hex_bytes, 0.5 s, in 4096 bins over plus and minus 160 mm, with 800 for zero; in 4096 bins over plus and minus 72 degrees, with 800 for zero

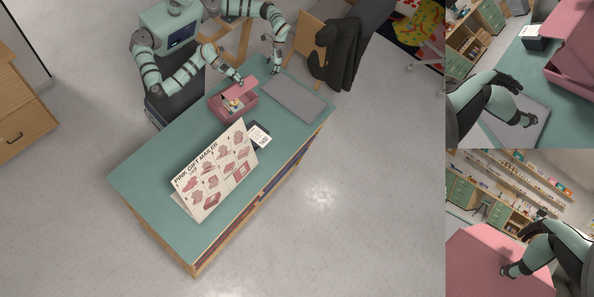R 131 1198 983, 51 85 -14, 57 -45 -69, 62, tips 13 2 104, 18 76 105, 3 77 106. L 310 1245 1120, -26 96 12, -33 -20 92, 52, tips 12 -7 105, 18 -72 105, 4 -72 105. Base. Camera 2239, 5 89 46, 100 -5 0

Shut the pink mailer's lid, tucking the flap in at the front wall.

7BA79D8AD81C7F88093BA8008008008008008008008008008058007FF80080080057E800800800800800800800800800800800800
